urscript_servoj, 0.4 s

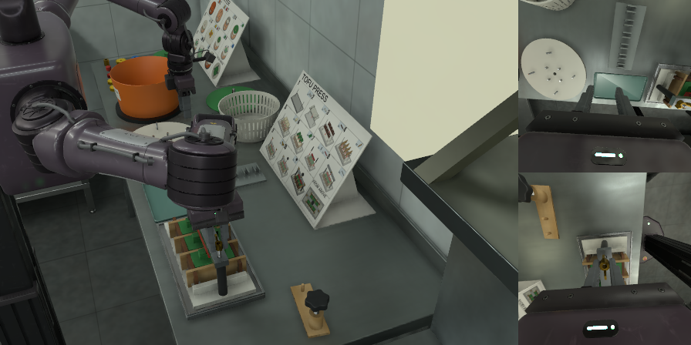R joints 101 54 -119 129 -70 -8 73, 343 -199 180, 1 0 -100, -100 1 -1, 17. L joints 122 66 -131 117 -74 5 -44, 409 320 232, 0 0 -100, 0 -100 0, 40. Torso joints 884. Base. Camera 124 -1076 1008, 28 77 -58, 94 -35 -2
servoj([1.7679, 0.9377, -2.0796, 2.2595, -1.2216, -0.1368, 1.2813]) # right
rq_move(216) # right
servoj([2.1213, 1.1602, -2.2931, 2.0357, -1.2878, 0.0921, -0.7615]) # left
rq_move(162) # left
set_torso([0.884])
set_base([0.000, 0.000, 0.0000])

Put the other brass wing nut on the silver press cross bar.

servoj([1.7658, 0.9263, -2.1042, 2.2480, -1.1976, -0.1486, 1.2756]) # right
rq_move(238) # right
servoj([2.1259, 1.1613, -2.2912, 2.0371, -1.2929, 0.0954, -0.7611]) # left
set_torso([0.882])
set_base([0.000, 0.000, 0.0001])
